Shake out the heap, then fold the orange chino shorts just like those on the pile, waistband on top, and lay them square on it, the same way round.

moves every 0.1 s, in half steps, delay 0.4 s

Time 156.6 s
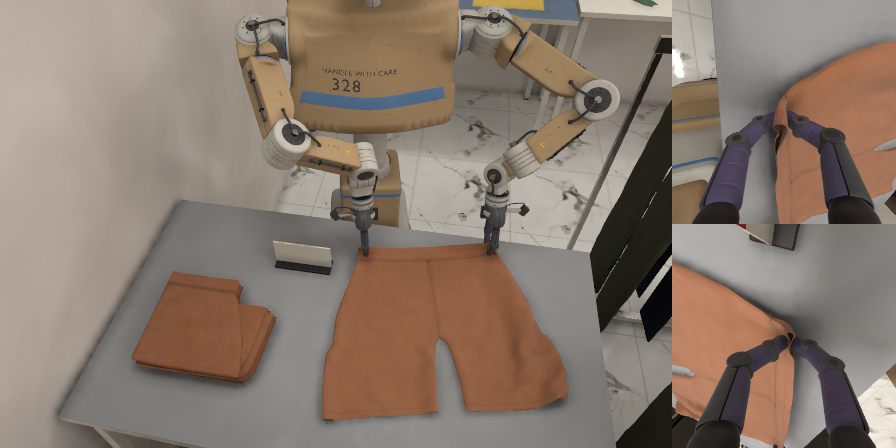C548 R509788481505596472501528596000t500498646i500511648e464691482 L594788480498596472500472404000t500506646i500491648e641684503

R496498503 L500498504
hold
hold
hold
hold
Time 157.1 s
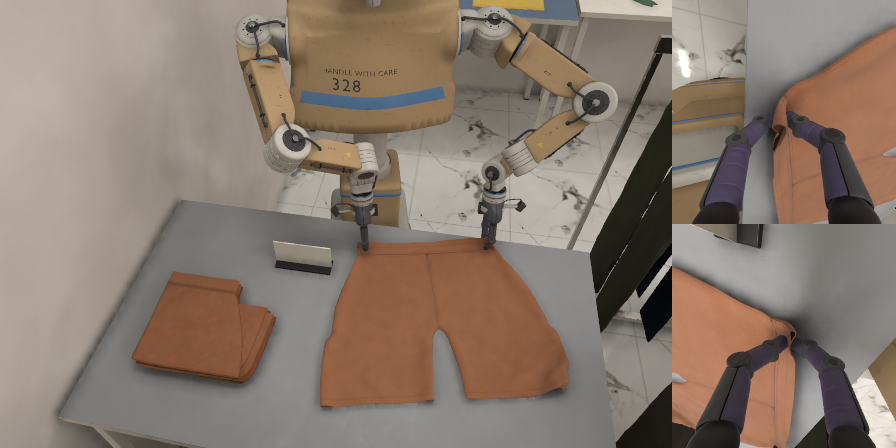C548 R509791487505596474501526597000t500498646i500511648e464697485 L594790486498596474500474404000t500506646i500491648e641686505

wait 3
R497500501t500524485i500461474 Lt500476485i500540473
Rt500506494i500479488 Lt500492493i500520487
Rt500483499i500506497 Lt500514499i500493497
Rt500478500i500518499 Lt500522500i500480498
Rt500473501i500522500 Lt500524501i500476500
Rt500482501i500517501 Lt500515501i500481501
Rt500493500i500507500 Lt500505500i500493500
Ri500501500 Lt500499500i500499500
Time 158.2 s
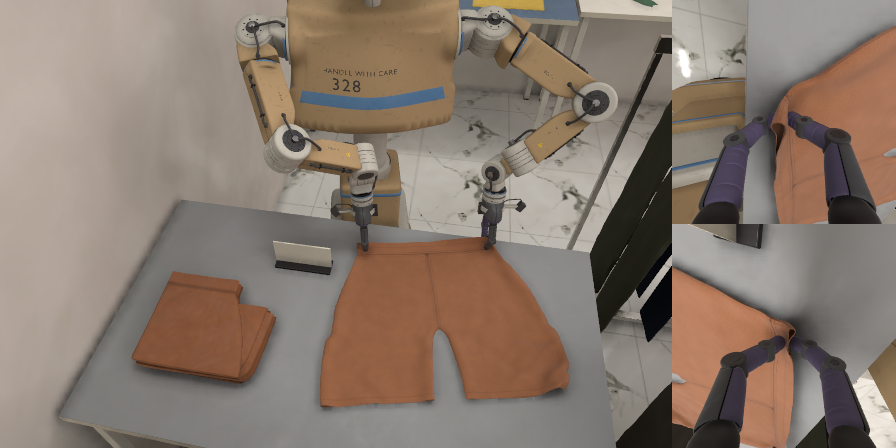C548 R509791487505597474501526597004t500490645i500511646e464697485 L595790486498596474500474403004t500512644i500491645e641686505

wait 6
R499496502
hold
hold
hold
R498478504t500494500i500506500 L497478505t500506500i500494500
R499456506 L498456508
R499434511e510462485 L499432511t500506500
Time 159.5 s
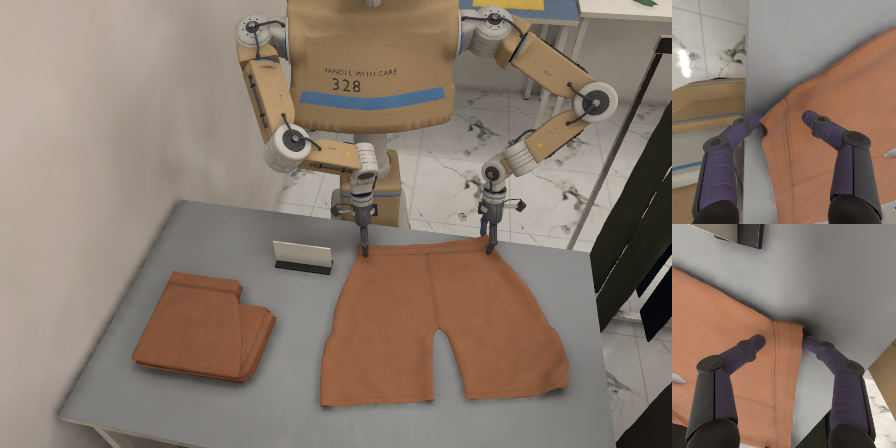C548 R509791487505597474501526597043t500470646i500529647e464696485 L595790486498597474500474403043t500530646i500470646e641686505

R498420512500502500500e522440480 L499418511500498500500
R496412507501510498500e526416475 L495412504501490503500
R496410500504518497500e523408478 L495412497503480504500
R494414495504524497500e516404481 L491416486503472506500
R489418490503528495500e509402487 L489418474503468506500
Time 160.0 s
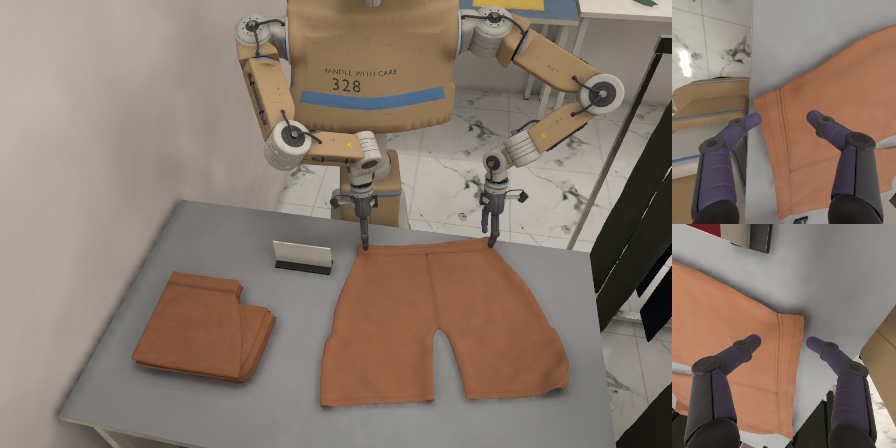C548 R509781488505597474501526597053t500465646i500535647e464693483 L595781488498596474500474404054t500535646i500465646e644682506

R488422485503530495500e501398489 L486420466503466506500
R489426483505530494500 L487424460503466506500
R489428478505530494500e480408499 L484426453503466506500
R487428477504530493500e480408503 L481426450505466507500
R487428477503530495500e477414506 L480426447505466507500
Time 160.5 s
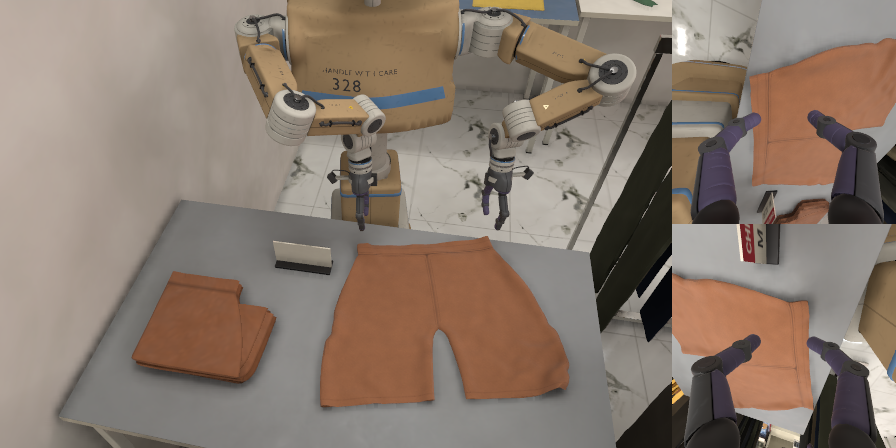C548 R508760487504597475520524595054t500464646i500535647e469670478 L593760484498597475521476405055t500536646i500465646e643669501

R489430478504530493500e468436506 L480430447503466508500e479440489
R488432480504530493500 L481432450503466508500e475438492
R490428481504530493500 L482428452503466508500
R489428486505530494500e471440517 L482426457503468508500
R492430489505532496500e476436521 L484428462503468508500e479446501
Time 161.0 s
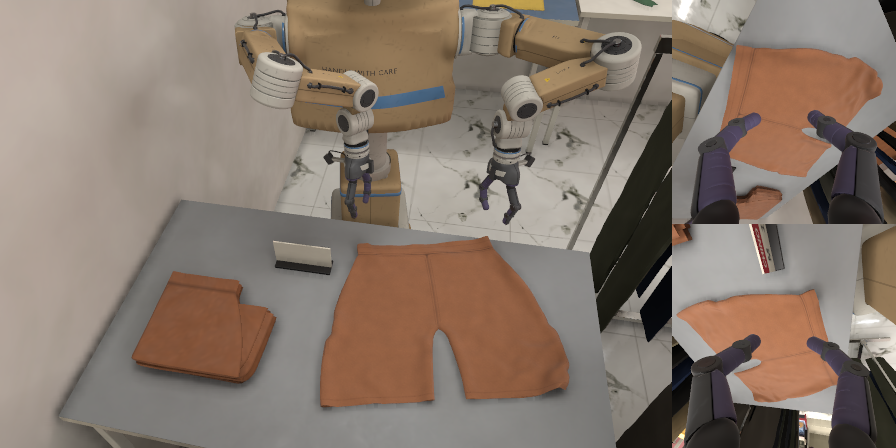C548 R505742481503597477545519587054t500464646i500535647e464647477 L589741472498597478550481415055t500536646i500465646e638654495

R492428494503532495500e476446521 L485428468502470505500e477444501
R492428494503534495500e473458517 L486426470502470505500e475444505
R489430494505534496500e476458521 L485428472502470505500e474448507
R491430495505534494500e478448529 L486428470503470506500e474452507
R493430496505532494500e480452530 L487430473503472506500e471452508
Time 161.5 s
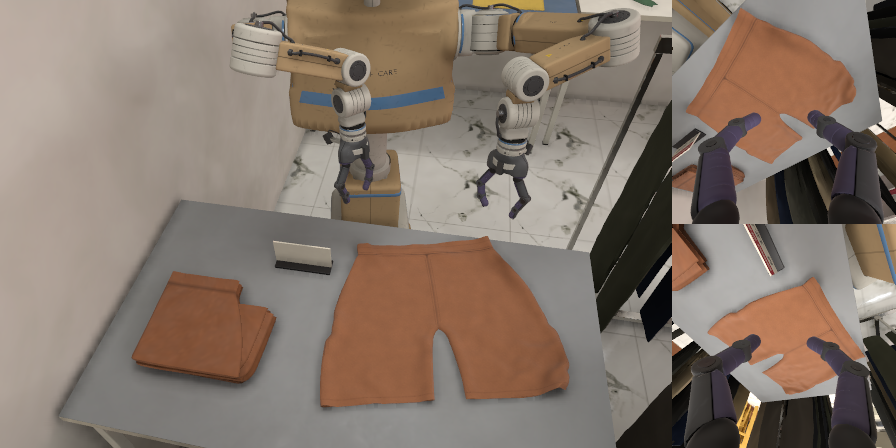C548 R503724477503598480568512572054t500464646i500535647e456632481 L586724460498598479574488433055t500536646i500465646e633640495

R493430496505532496500 L486428475502472505500e469454507
R493430496505534496500 L485430477502470505500e469462504
R492432498505534496500e487460534 L484432478502472505500e466464505
R492436498503532495500e488460536 L486434479502472505500e464460508
R493440501503528495500 L489438483502474505500e465466507
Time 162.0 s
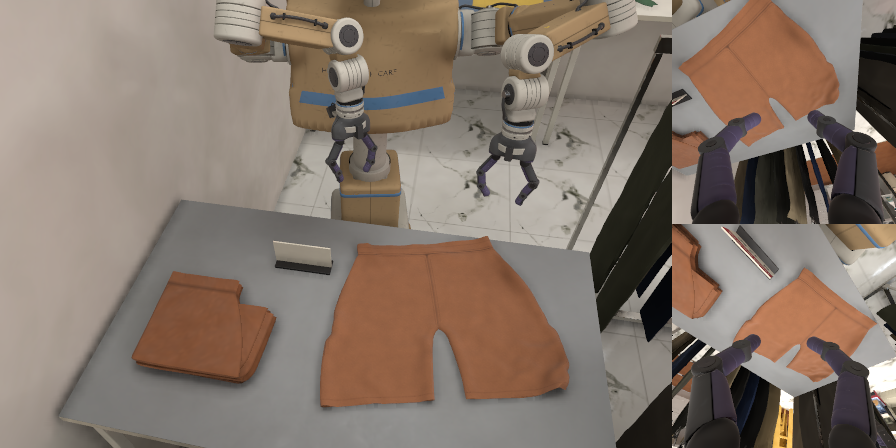C548 R502706475503599483587506549054t500464646i500535647e450619487 L583706452498598481589494455055t500536646i500465646e626626497

R494452503504524497500 L489450486502480505500e471476503
R495464502504518497500e498484517 L491464491501486503500e476482503
R497480501 L496480495500492500500e484488501
Le491496500
R498498504
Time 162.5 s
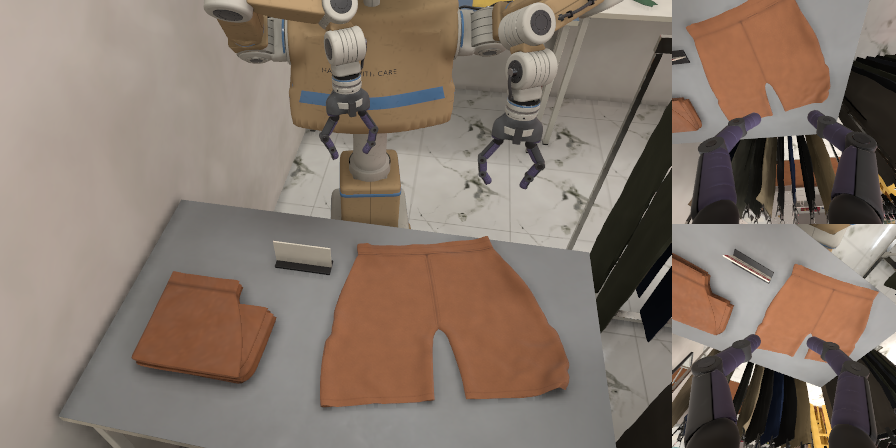C548 R501690474503599486597501523054t500464646i500535647e446610495 L580690446497598483597499477055t500536646i500465646e618616499

L498498504500500500500
L498498504
R496504503 L498502504
R496512503e502524488 L498512504e504526488
R496522503e502540483 L498522504e506544485
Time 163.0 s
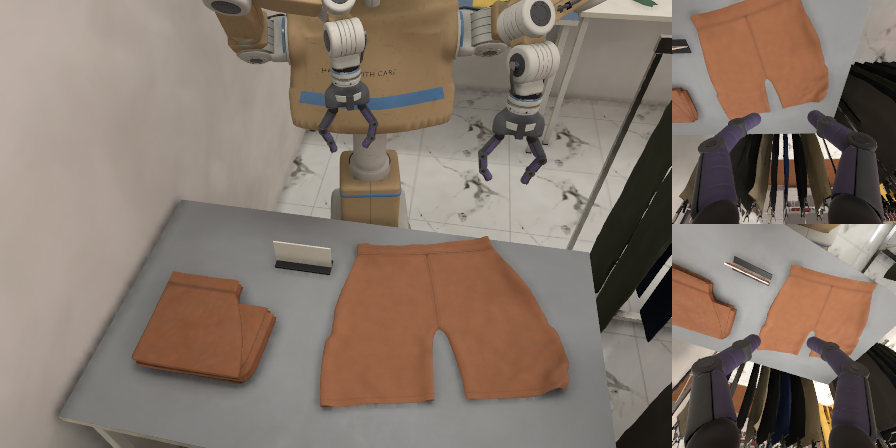C548 R500687474503599487598500518054t500464646i500535647e446607498 L579686445497598483598500482055t500536646i500465646e615613500

R499532502e501552485 L499532502e504554484
R499540502e501556485 L496538503e503558486
R498548504e502562483 L495548504e504564484
R496552503e501564480 L498552504e504564484
R498550504e502560483 L498550504e503560486
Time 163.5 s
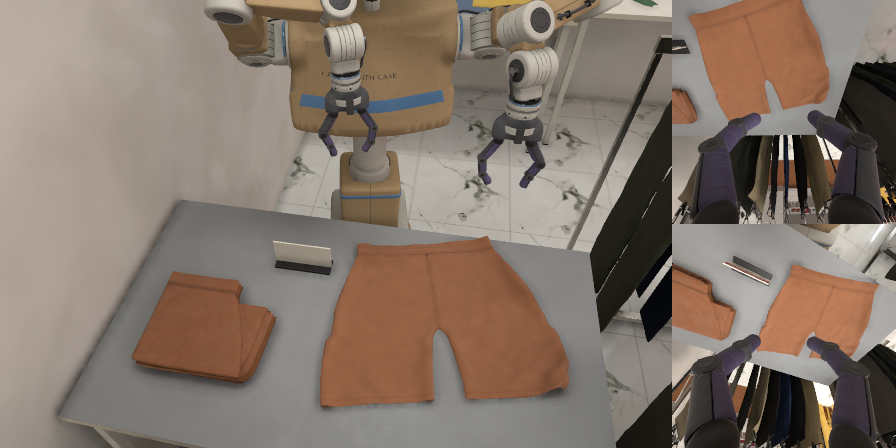C548 R500690474503599487598500518054t500464646i500535647e445611496 L579690445497598483598500482055t500536646i500465646e616618498

R498546504e502556488 L498544504e500554491
R498542504e502552492 L496540503e498548495
R497540505e501550494 L496538503e497546496
R496540503e502550492 L496538503e497544496
R496540503e502552492 L498540504e497544496
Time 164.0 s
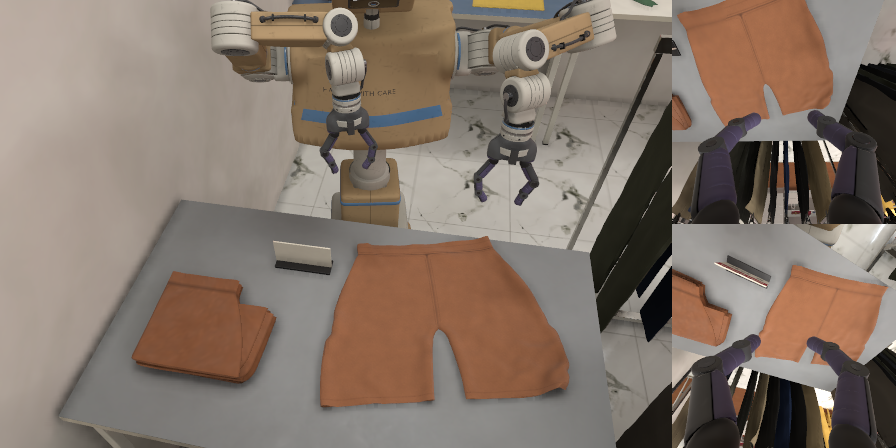C548 R500703474503599487598500518054t500464646i500535647e446626492 L579703445497598483598500482055t500536646i500465646e618633495

R499542502e502552492 L498542504e497546496
R498544504e502552492 L498544504e498548495
R498542504e501550494 L498542504e498546495
R496538503e502546496 L499538502e497544496
R497540501e502544496 L497538501e497544496
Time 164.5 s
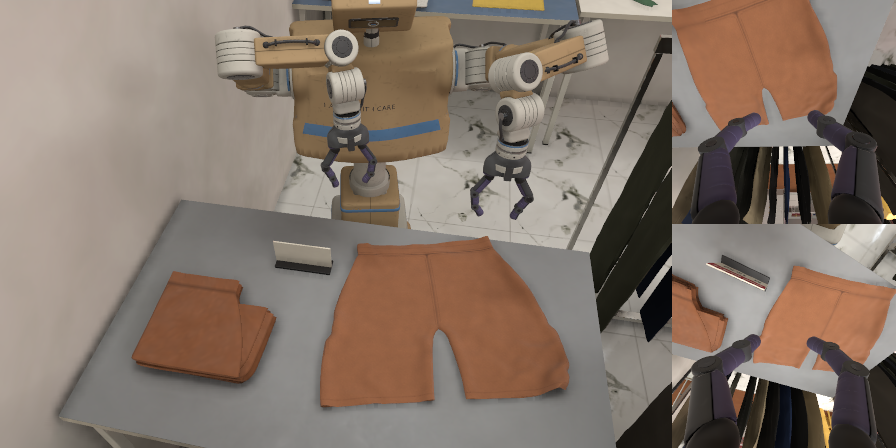C548 R500714474503599487598500518054t500464646i500535647e446639490 L579714445497598483598500482055t500536646i500465646e618644495

R496544503e500546496 L496544503e498546495
R498540504e502544496 L498540504e497542496
R498540504e502544496 L498540504e499544497
R499540502e502544496 L498538504e497542496
R496542503e500546496 L498540504e498544495
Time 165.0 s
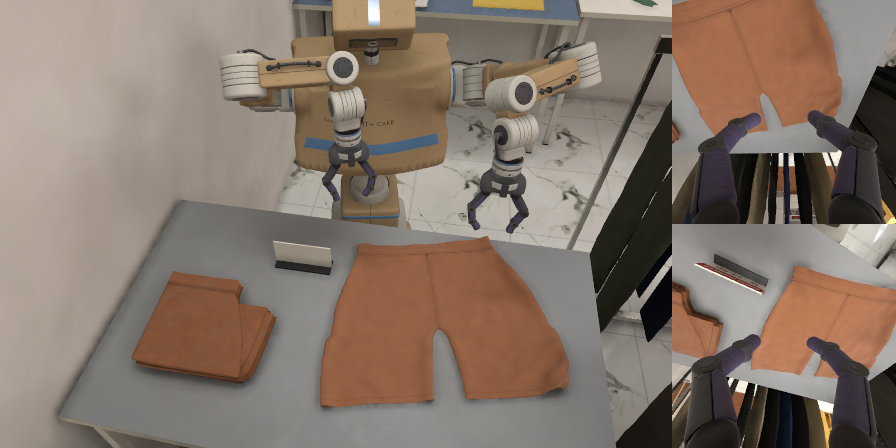C548 R500726474503599487598500518054t500464646i500535647e446651489 L579725445497598483598500482055t500536646i500465646e619656494

R496542503e500546496 L499542502e498546495
R498540504e501544498 L497540501e498544495
R499540502e502544496 L496540503e498544495
R498540504e500544496 L498540504e500544496
R498536504e501542498 L498534504e499542497
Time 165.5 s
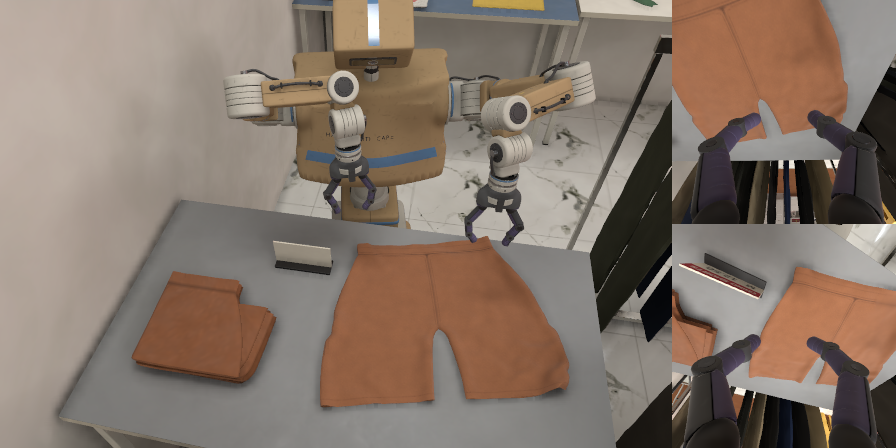C548 R500737474502599487598500518054t500464646i500535647e446663488 L579737445497598483598500482055t500536646i500465646e619667494

R498528504e501538503 L498526504e496538500
R499518502e502526501 L498516504e496526500
R496508503
hold
hold
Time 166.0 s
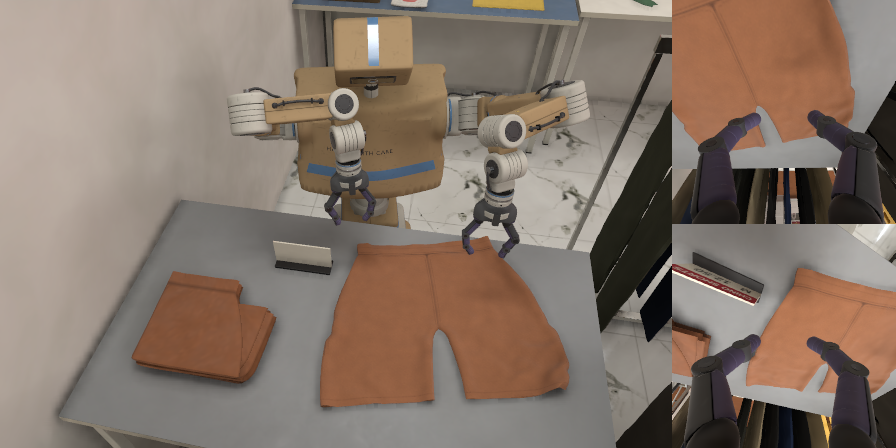C548 R500747474503599487598500518054t500464646i500535647e446673487 L579747445497598483598500482055t500536646i500465646e619678494

hold
R499500502
Rt500501500i500499500 Lt500498500i500501500
R498500504500502500500t500503500i500495499 L496498500498504499500t500497500i500505500
R498502504t500501500i500499500e501498503 L490498497497512496500t500499500i500501500
R500504504e502496505 L485500494494520495500e483488502
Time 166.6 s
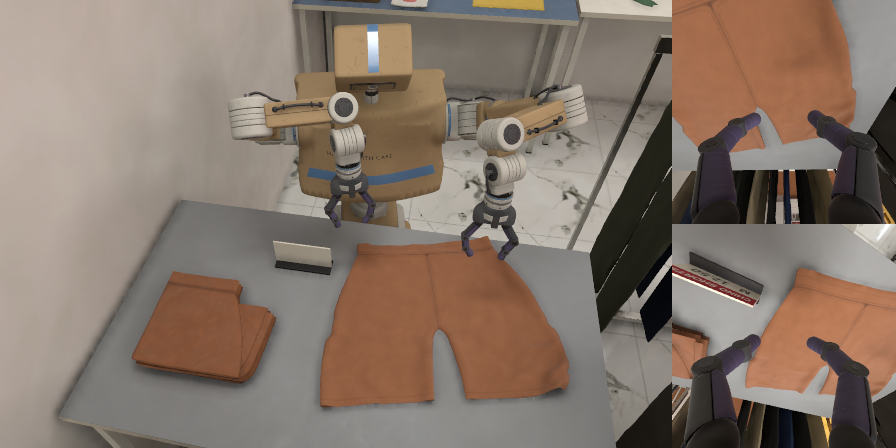C548 R500749474503599487598500518054t500464646i500535647e445676488 L579749445497598483598500482055t500536646i500465646e619681494

R500506504500502500500e502494505 L481500493493528492500e478480507
R499508506e503496504 L478498491491532491500e478482502
R499508506e501496503 L476498490491536491500e479490496
R500510504503502499500e501498503 L474502489489538490500
R500508504e503498504 L474502489489536490500
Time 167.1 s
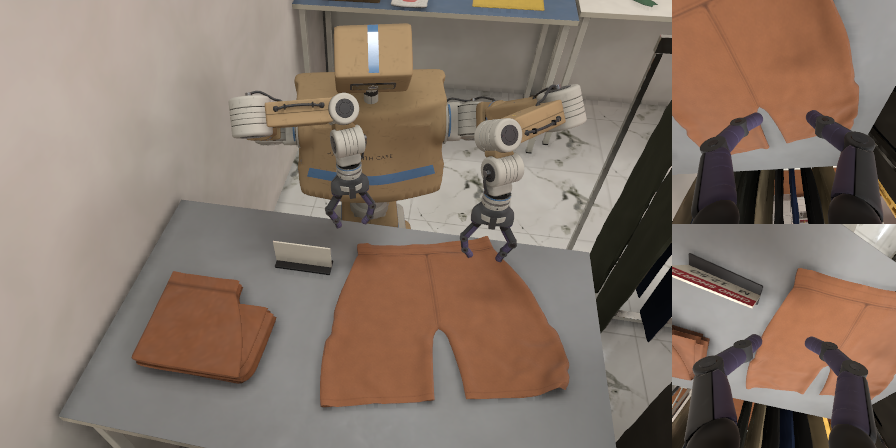C548 R500750474502599487599500517051t500466646i500533646e446676488 L578749444497598481597498475051t500535646i500467646e618680494

R502508505503502499500e504498502 L472502488489536490500
R501508507e505498503 L472502488489538490500
R501510507500502500500e505498503 L470502489489538490500
R501510507500502500500e505498503 L472504490490538488500
R501508507502502501500e504500500 L472504488490536488500
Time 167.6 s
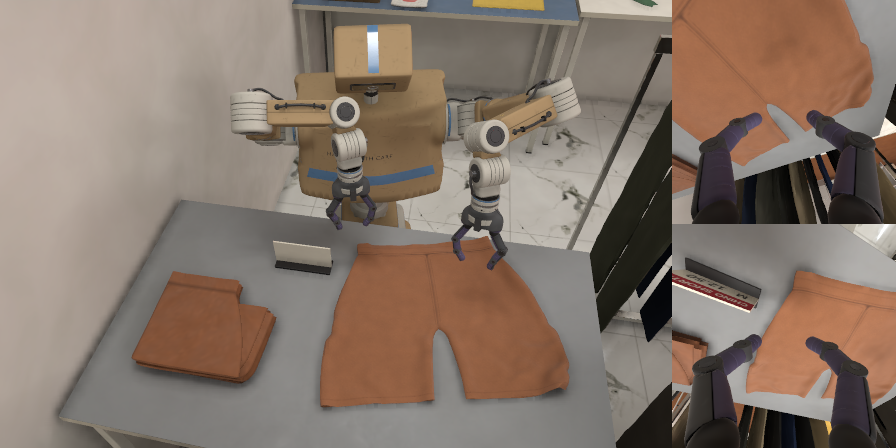C548 R501752475502599488599500515052t500465646i500534647e446675490 L572750440499597474584487447052t500535646i500466646e613677494

R501508507503502499500e505504496 L471506487489536490500
R502510505 L471504487491536491500
R502510505500502500500 L470504489491538491500
R501510507502502501500 L468506488489538490500
R501508507 L470506489489536490500
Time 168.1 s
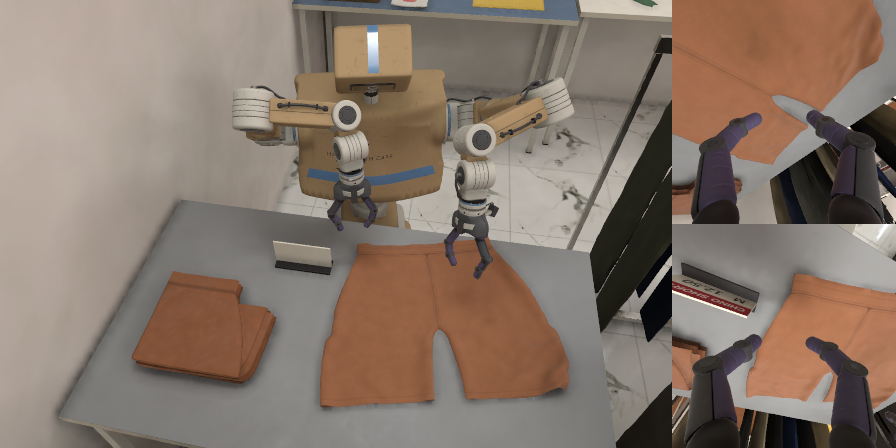C548 R501755476501599489599500514052t500465646i500534647e447674491 L565751436499594466560474425052t500535646i500466646e609676493

R502508505503504499500 L470506489489536490500
R503510506 L468506488489538490500
R503510506 L468506488489538490500
R503508508500502500500 L466506487491536491500
R501508507 L466506487491536491500
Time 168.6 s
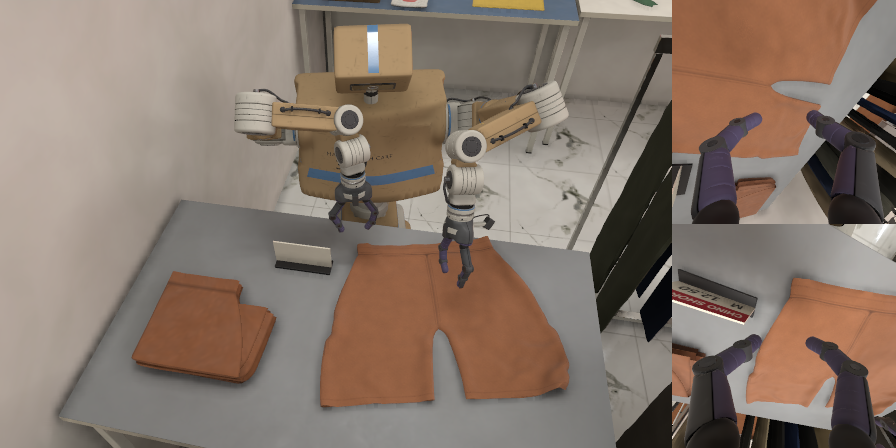C548 R502758477501600490599500512052t500465646i500534647e449675489 L558753433495591460530463412052t500535646i500466646e605677490

R501510507502502501500 L466506487489538490500
R501510507 L467506485489538490500e482504491
R503508506502502501500 L467506485489536490500
R503510506 L464508486489536487500
R501510507501502498500 L464508488486532484500
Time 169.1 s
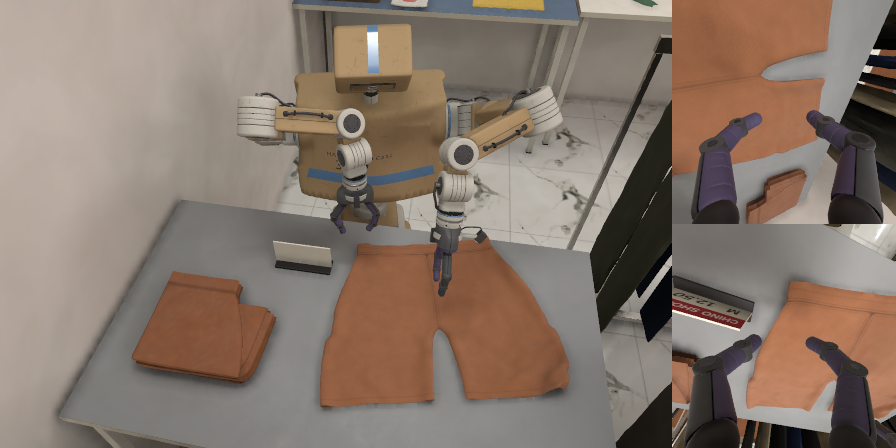C548 R503761479501600491600500509052t500465646i500534647e450677488 L549755428489589455497455411052t500535646i500466646e602679488

R501510507501502498500 L464508488482530482500
R501508507503502499500 L463510490482530482500
R503510506 L461510489482530482500
R503510506502502501500 L462510487482530482500
R503510508 L460512486481530481500
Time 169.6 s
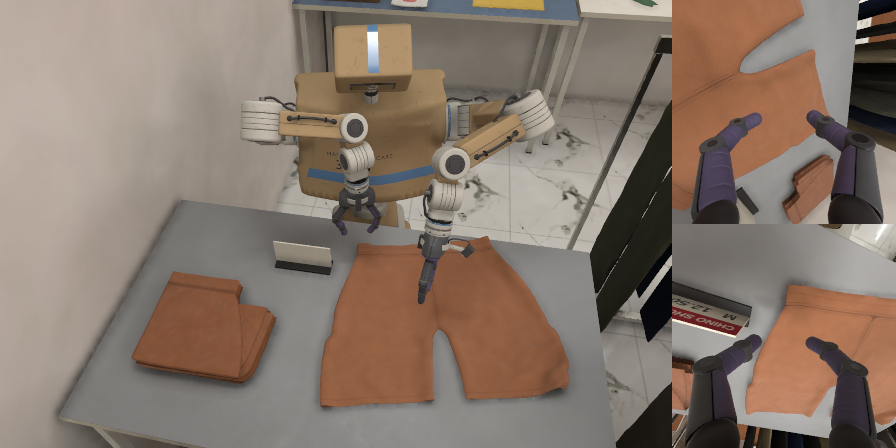C548 R504764480500600493600500508052t500465646i500534647e451678487 L541758424484586451464449422052t500535646i500466646e596679486

R503508508 L462514487480530483500
R503510508501502498500 L459514488481530481500
R503510508503502499500 L459514488482530482500
R503510506 L457514487482528482500
R503510506 L457516487482530482500
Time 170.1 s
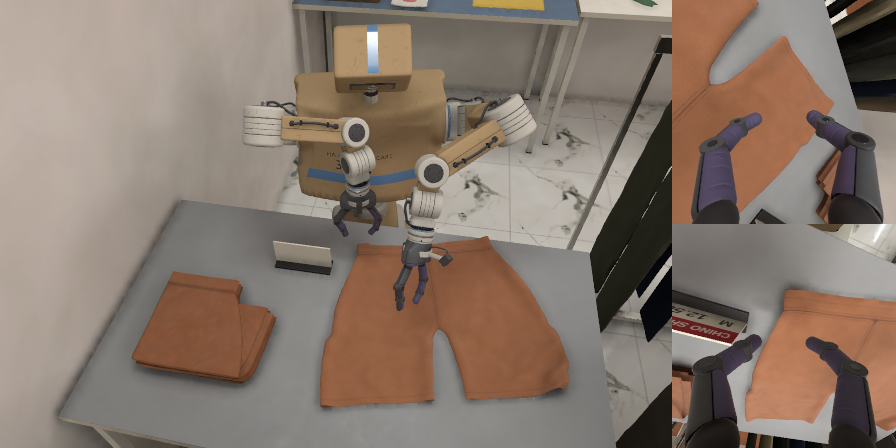C548 R505767481500600495600500506052t500465646i500534647e453680485 L531761420483580443437447444052t500535646i500466646e586681483

R505510507500502500500 L457516487481530481500
R504510509502502501500 L456516489481530481500e471530487
R504508509 L456518489482530482500e475538483
R503510506503502499500 L455518486482530482500e480540483
R503510506 L454518485481530484500e481544481
